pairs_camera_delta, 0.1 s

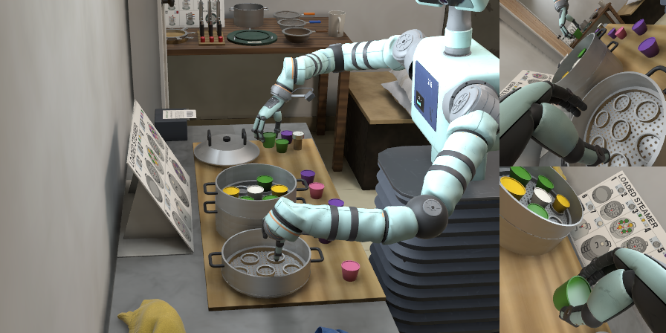R 53 -86 2040, -1 90 45, -82 25 -52, 34, tips 13 14 104, 18 61 105, 3 60 105. L 53 178 1604, -8 77 64, 23 64 -74, 56, tips 12 -5 105, 18 -73 106, 4 -74 106. Base. Camera 999, 1 -90 -44

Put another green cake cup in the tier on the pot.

R: position x=-17 y=+6 z=-47 rotation rx=-0.2 ry=-0.1 rz=+0.2 grip=-15 thumb thumb_x=+1 thumb_y=+16 thumb_z=-3 index index_x=+0 index_y=-9 index_z=-2 middle middle_x=+0 middle_y=-7 middle_z=-2 | L: position x=+14 y=+34 z=-22 rotation rx=+2.4 ry=-1.5 rz=-0.5 grip=+1 thumb thumb_x=+0 thumb_y=+0 thumb_z=+0 index index_x=+0 index_y=+1 index_z=+0 middle middle_x=+0 middle_y=+0 middle_z=+0
